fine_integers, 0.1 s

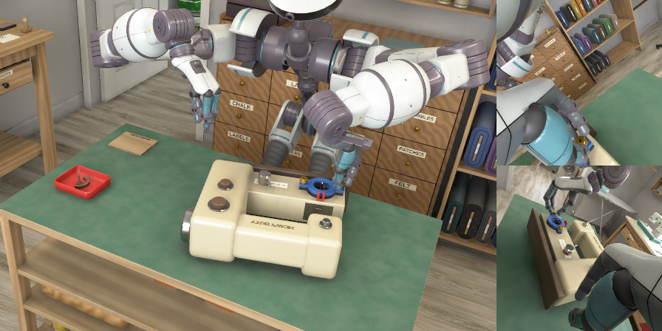R 687 -70 205, 0 0 -100, 46 89 0, 5, tips 22 40 153, 24 77 155, 9 54 93. L 676 323 142, -2 1 -100, 99 -13 -2, 12, tips 21 -39 153, 34 -70 154, 9 -72 155. Base. Camera 1873 537 874, -80 -31 -52, -41 91 8
68678,-7015,20473,7505,30447,-45,509,2168,4013,15298,2351,7685,15532,872,5439,9276,67628,32317,14181,-23419,-20643,186,1168,2055,-3898,15289,3368,-7024,15450,884,-7186,15504,0,0,0

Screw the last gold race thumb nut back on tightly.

68685,-6998,20461,7505,30448,-50,510,2186,4019,15300,2348,7687,15530,871,5447,9234,67620,32339,14188,-20466,-23596,213,2512,2054,-3290,15289,3367,-8035,15355,884,-8093,15402,-3,8,3
